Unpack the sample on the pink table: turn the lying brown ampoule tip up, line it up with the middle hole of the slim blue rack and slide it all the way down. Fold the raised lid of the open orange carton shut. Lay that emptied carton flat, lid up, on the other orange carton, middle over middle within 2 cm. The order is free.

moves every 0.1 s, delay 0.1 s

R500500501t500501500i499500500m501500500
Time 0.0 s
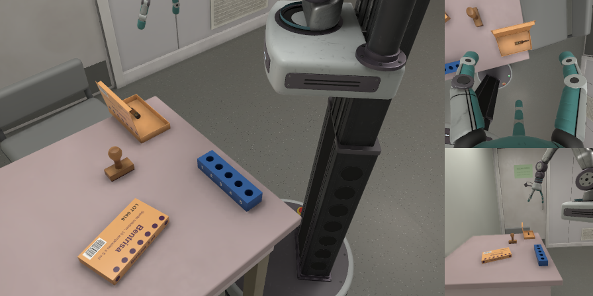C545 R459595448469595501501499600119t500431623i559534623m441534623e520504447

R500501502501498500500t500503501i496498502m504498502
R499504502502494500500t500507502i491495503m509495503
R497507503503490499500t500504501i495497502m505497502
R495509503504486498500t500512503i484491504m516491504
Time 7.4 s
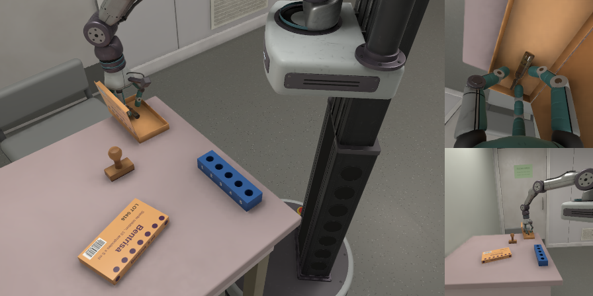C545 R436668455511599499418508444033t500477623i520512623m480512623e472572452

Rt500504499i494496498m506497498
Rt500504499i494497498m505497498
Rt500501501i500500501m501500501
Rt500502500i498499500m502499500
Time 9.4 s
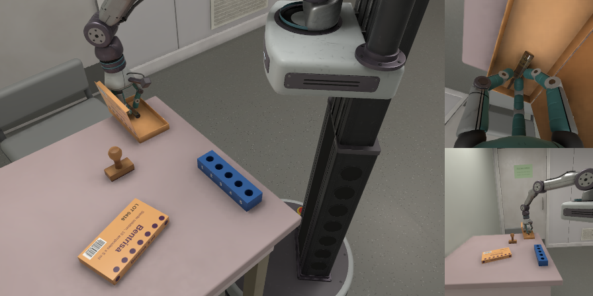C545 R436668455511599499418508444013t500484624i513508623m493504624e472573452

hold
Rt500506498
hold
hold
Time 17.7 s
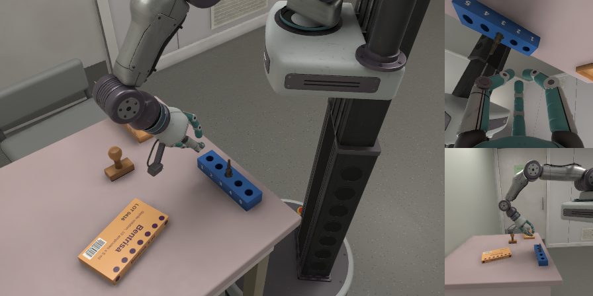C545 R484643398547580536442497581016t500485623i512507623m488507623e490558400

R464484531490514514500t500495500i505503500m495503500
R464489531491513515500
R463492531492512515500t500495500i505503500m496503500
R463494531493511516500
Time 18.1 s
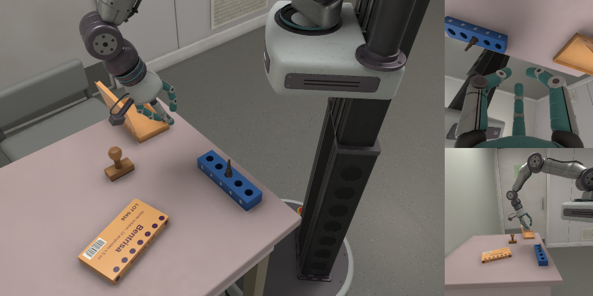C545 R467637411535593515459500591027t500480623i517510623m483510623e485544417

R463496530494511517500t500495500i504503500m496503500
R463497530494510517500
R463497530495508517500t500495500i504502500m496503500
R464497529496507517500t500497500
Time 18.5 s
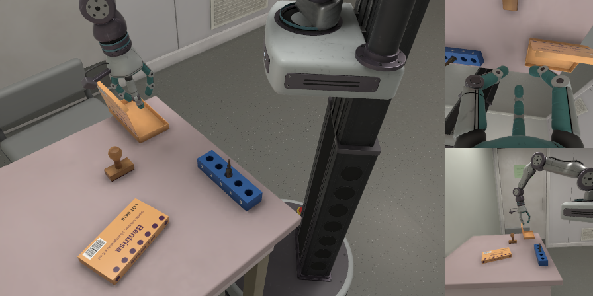C545 R450636425513599503474501597037t500475623i522512623m478512623e483539431

R466498528497507517500t500497500i503502500m497502500
R469501525498506516500
R475503520499505513500
R483504514499503509500
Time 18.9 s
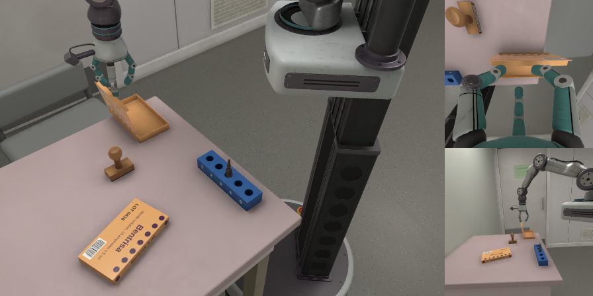C545 R436635436491600499483499599044t500471623i525514623m475514623e482538439

R491503509500502506500
hold
R500500502500500501500
hold
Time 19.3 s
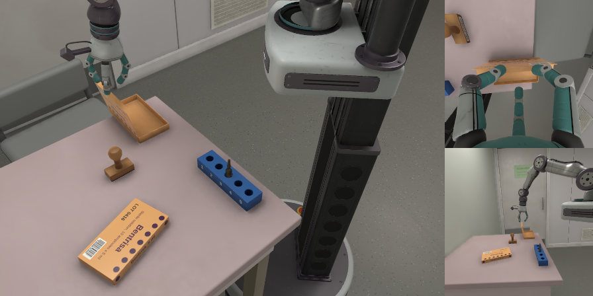C545 R432637438484599499486499599044t500471623i525514623m475514623e481539442

hold
hold
hold
R502499500
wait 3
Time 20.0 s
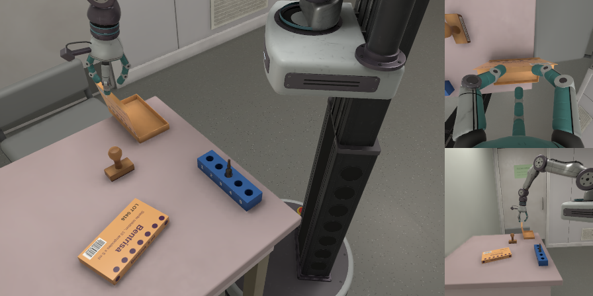C545 R432637438484599499486499599044t500471623i525514623m475514623e481539442

R501505500
R501512499
R500520499
R500525499500500501500t500501500i499499500m501499500
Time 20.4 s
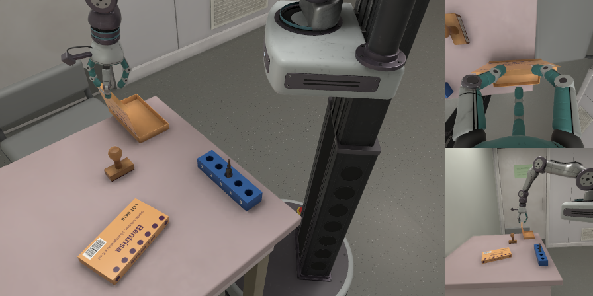C545 R432640438484599499486499599044t500471623i525514623m475514623e480540441

R500522500t500505499i494497498m506497498
R500515501t500505500i496498500m504497500
R501510502t500503499i497498499m504498499
R502508502t500505498i493496498m507496498
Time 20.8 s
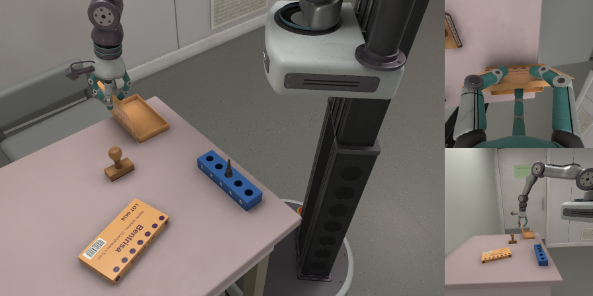C545 R431648437483599499486499599036t500475623i521512622m479512623e477547441

R502507502t500504501i497498501m503498501
R501507502t500502501m502499501
R501507502t500502501i499499501m502499501
R501506502
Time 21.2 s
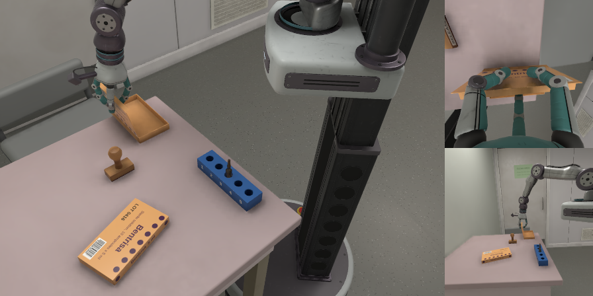C545 R431652438483599499486499599028t500479623i518511623m482510623e476550441

R502506503t500505498i493496497m507496497
R502506503t500504500i496498500m503498500
Rt500501500i499500500m501500500
Rt500503499i496498499m504498499
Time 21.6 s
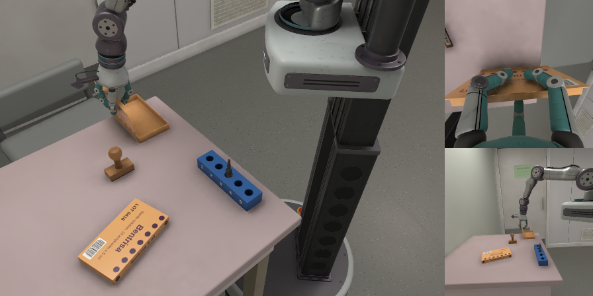C545 R432655438483599499486499599019t500483622i514508622m487508622e475552441

Rt500503501i497498501m502499501
Rt500503501i498499501m502499501
R501500501t500502501i499499501
Rt500502499i497498499m504498499
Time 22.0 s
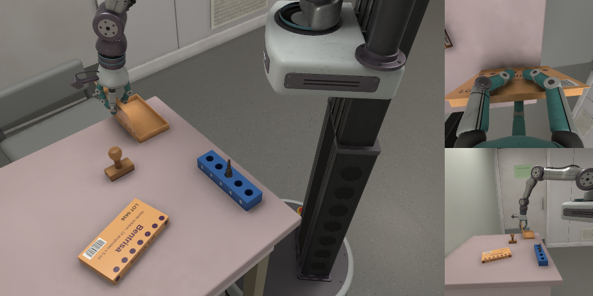C545 R432655438483599499486499599014t500486623i512507623m488507623e475552441

Rt500503500i498499500m502499500
Rt500503499i496498498m504498498
Rt500506497i492496496m507496496
Rt500501500i499499500m501499500
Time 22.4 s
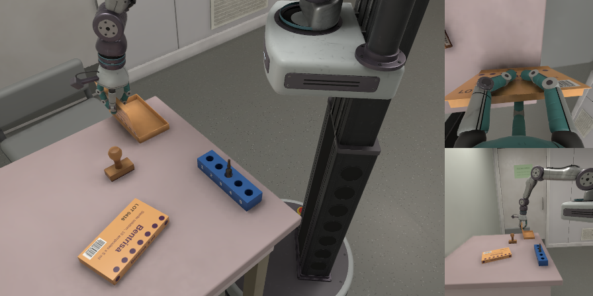C545 R432655438483599499486499599007t500489622i509505622m491505622e475552441

R502499502t500503499i496498498m505497498
R504498503500500501500t500505498i492496496m509495495
R505497505t500507496i490494493m511494493
R506497505500500502500t500506497i491495495m510494494
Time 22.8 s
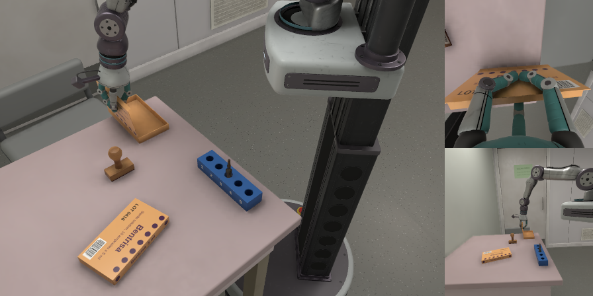C545 R432654439483598499486498599001t500493621i506504621m493504621e475551442

R506498505t500504498i493496496m509495495
R505498504500500501500t500503499
Rm508495495
Rt500502499i494497497m507496496
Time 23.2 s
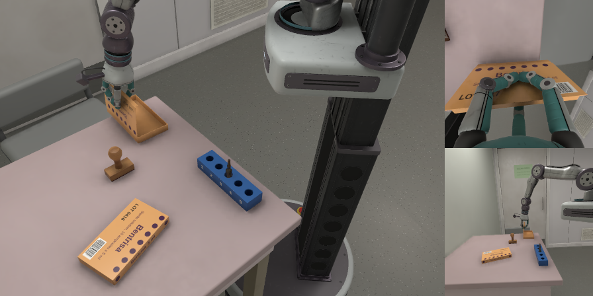C545 R434654440481598499486498599000t500493621i506503621m494504621e476549443

Rt500503498i493496496m509495495
Rt500504498i492496495m510494494
Rt500505498i491495495
Rm511494493
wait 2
R502502499i492496495m510495494
R503504498t500503498i493497496m508495495
R505504500t500502499i494497497
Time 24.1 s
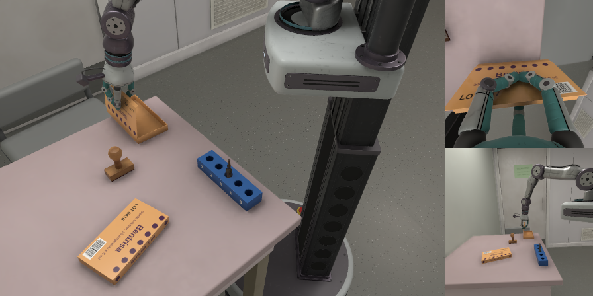C545 R434654440481598499486498599000t500494621i505503621m494504622e476549442

R506503504i495498497m507496496
R507503506500502500500t500501499i495498497
R507503505i496499498m505497497
R506501505500502500500t500501500i499500500m502499499
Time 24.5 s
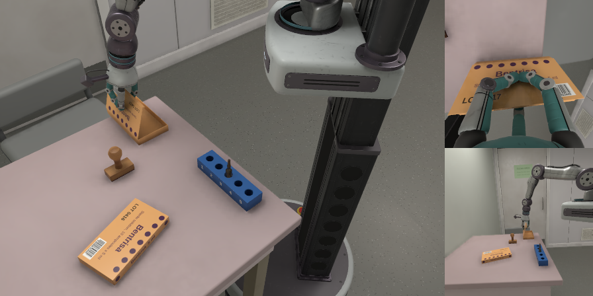C545 R436656441480598499487498599000t500493621i505503621m493504622e476550443

R506499504t500499500i501501500m500500499
R504497503t500496500i503502500m498501499
R503496503t500499500i501500500m501500499
R503496503t500498500i502501500m499501500
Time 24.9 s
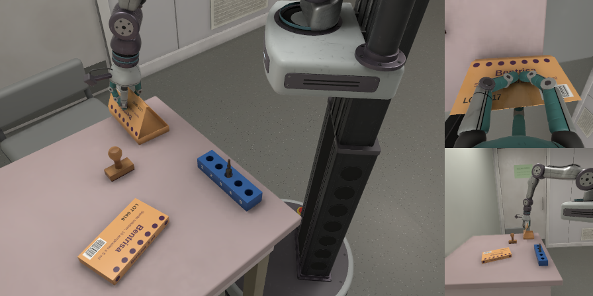C545 R438655442481598499488498599004t500491621i507504621m491505622e476549443

R503496503t500494501i506504501m494503501
R503495503t500490501i509505501m492504501
R503495502t500492502
R503495502t500492501i508504501m493504500
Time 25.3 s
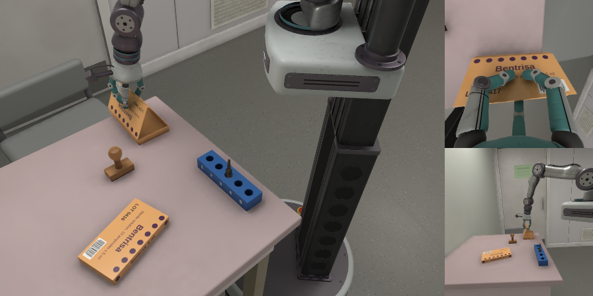C545 R438654443481598500488498599018t500484622i513508622m486508622e477547444

R503495503t500493501i506504501m494504501
R504495503t500494501i506503501m495503501
R504494503
R504490504t500498500m498501500
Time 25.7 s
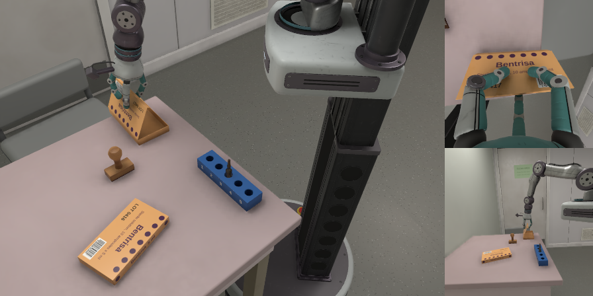C545 R439652443481598500488498599033t500476623i520512623m480512623e478545444

R504488505
R505487505
R503488503
R499489500
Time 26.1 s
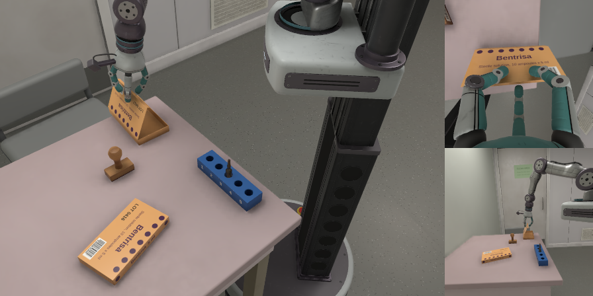C545 R441647445481598500488498599036t500475623i521512623m479512623e479541445

R495491497
R493494495
R492496494
R495500496
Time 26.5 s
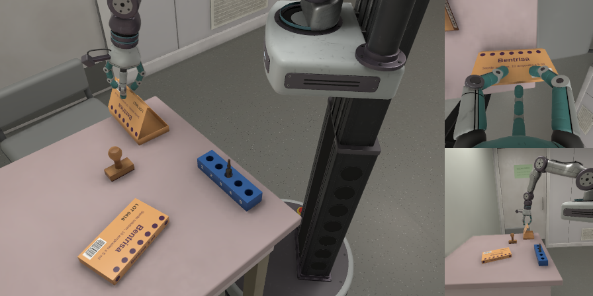C545 R438644443481598500488498599036t500475623i521512623m479512623e480539445

R497503498
R500505500
R502505501
R504505503500501500500
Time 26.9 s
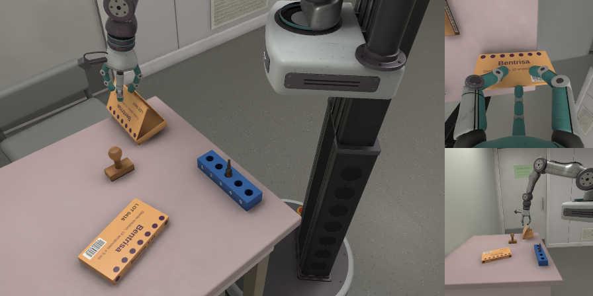C545 R437645442481598499488498599036t500475623i521512623m479512623e480541444

R506505505
R508507507500502499500
R509509509500502498500
R510511509500502497500
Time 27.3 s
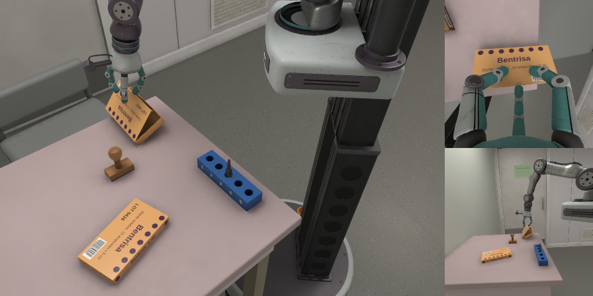C545 R439648444482598500490498600036t500475623i521512623m478512623e479542445

R510512509500501497500t500499500m499501500
R511514509500500497500
R512515508500499496500t500497500i503502500m497502500
R511516507500498495500
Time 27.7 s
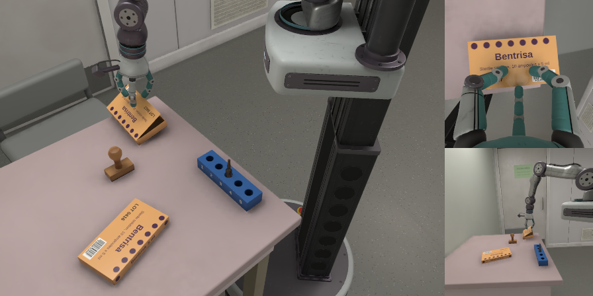C545 R444654447487599500491498600038t500474623i521512623m477513623e478545447

R509517507500498494500t500496500i504503500m496502500
R507517507500497494500t500497500
R505515506500497494500t500496500i504502500m497502500
R504512504500497495500
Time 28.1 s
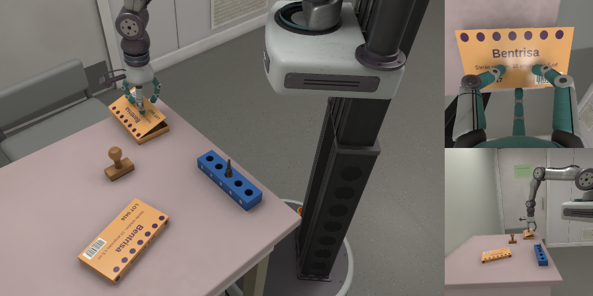C545 R447661450495600500487499599047t500470623i526515623m474515623e475551449

R503509503500498496500
hold
R501501501500500499500
hold
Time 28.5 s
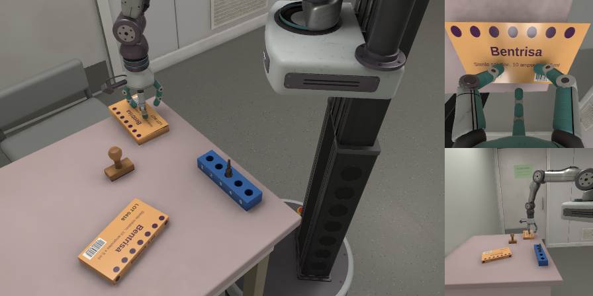C545 R448664450500600500485500599051t500468623i528516623m472516623e474556449

hold
hold
R501502501
R502504502
R502505502
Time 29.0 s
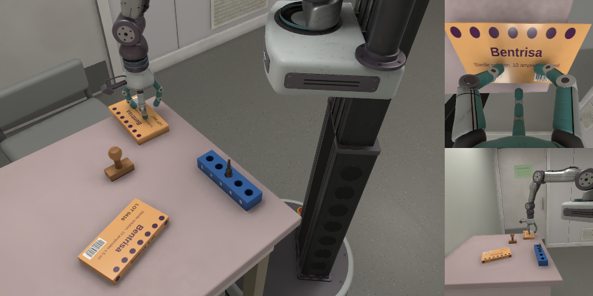C545 R448665450500600500485500599051t500468623i528516623m472516623e474557449

R502499501
hold
hold
hold
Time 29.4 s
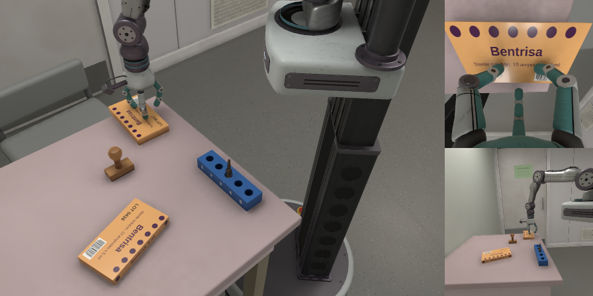C545 R448665450500600500485500599051t500468623i528516623m472516623e474557449

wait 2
R501498501
R501496501
R502492500500498500500
R502489498500496500500
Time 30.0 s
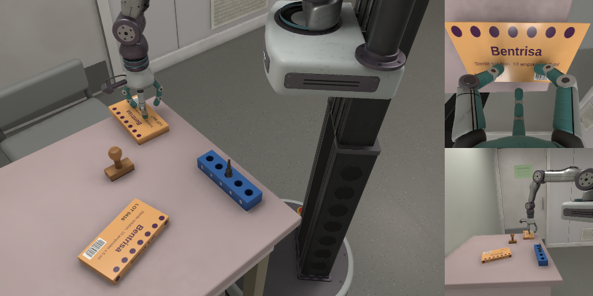C545 R448664450500600500485500599051t500468623i528516623m472516623e474556449

R502488494500491500500
R502488491500487500500
R502490489500485500500
R502492488500484500500
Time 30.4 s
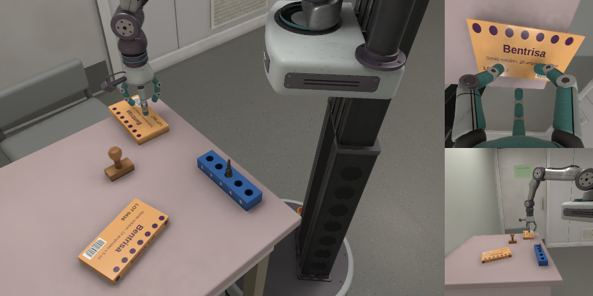C545 R448659447500600500471500596051t500468623i528516623m472516623e475552447

R502494487500483500500
R502496488500483500500
R502498488500484500500
R502499489500485500500
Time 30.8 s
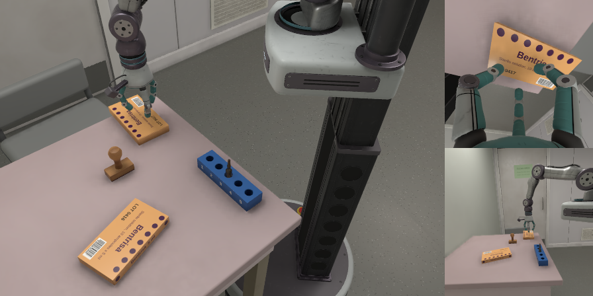C545 R449657441500600500449500586051t500468623i528516623m472516623e476550443

R502499493500490500500
hold
hold
hold
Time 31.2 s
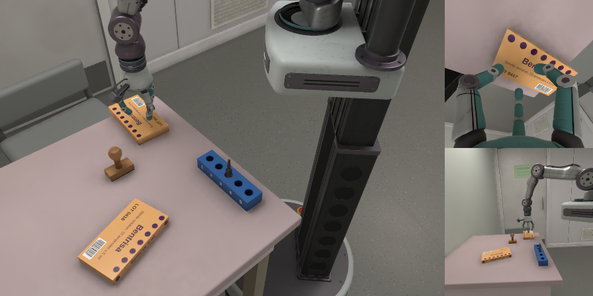C545 R449657439500600500439500579051t500468623i528516623m472516623e476549441

Rt500496501i503502501m497502501
Rt500477502i519511502m481511502
Rt500452493i542524493m458524493
Rt500443481i552530479m448530479
Rt500454476i543525473m457525473
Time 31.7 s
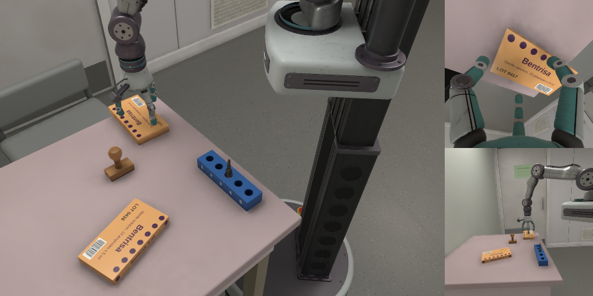C545 R449657439500600500439500579114t500434623i555532624m445532624e476549441

hold
Rt500489489
hold
hold
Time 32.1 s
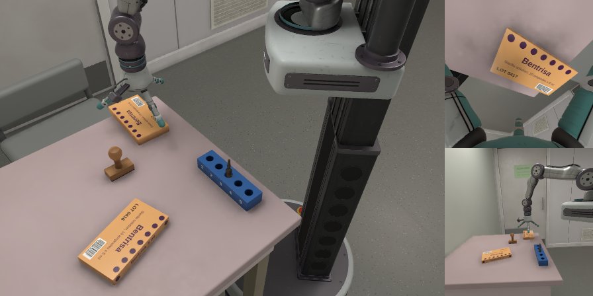C545 R449657439500600500439500579119t500400601i587550601m413550601e476549441

R501502501t500501501i499499501m501499501
R501504501t500503503i496498505m504498505
R500505502t500505504
R500505502t500508506i493496506m507496506
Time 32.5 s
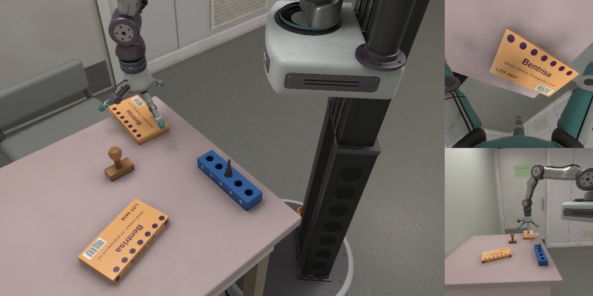C545 R449658439500600500439500579119t500402603i584548604m416548604e476550441

R501505502t500507504i494497505m506497505
R501505501i494497504m506497504
R501506501500499501500t500501498i499499500m501499500
R501507502t500506503i498499499m502499499
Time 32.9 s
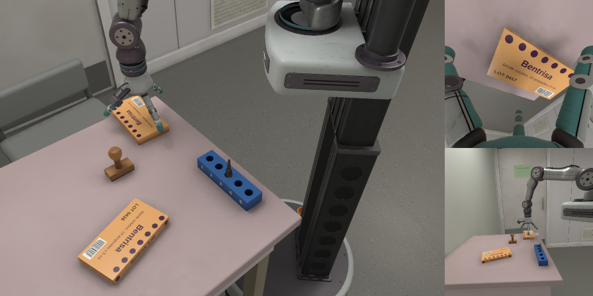C545 R449661439500600500439500579119t500411610i576544613m424544613e475552441

R501508502t500508506i494496504m506496504
R500509501t500511508i491495506m509495506
R500511501t500501501i499499501m501499501
R501512501t500506503i494496504m506496504
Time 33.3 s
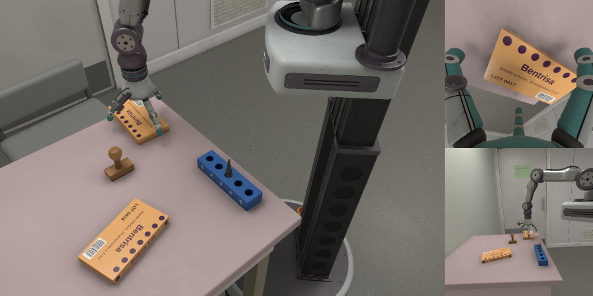C545 R448665439500600500439500579119t500420616i570541616m430541616e474555441

R501511501t500504503i495497504m505497504
R501509500t500504503i495497504m505497504
R501505500t500502502i496498503m504498503
Rt500504502i497498502m503498502
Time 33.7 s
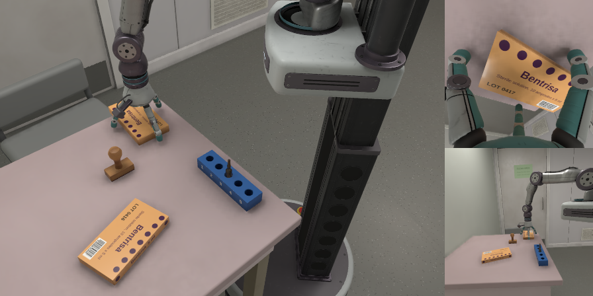C545 R448669439500600500439500579119t500424619i566538619m434538619e473560441

Rt500503501i495497503m505497503
Rt500503502
Rt500503502i496497503m504497503
Rt500503502i496498502m504498502
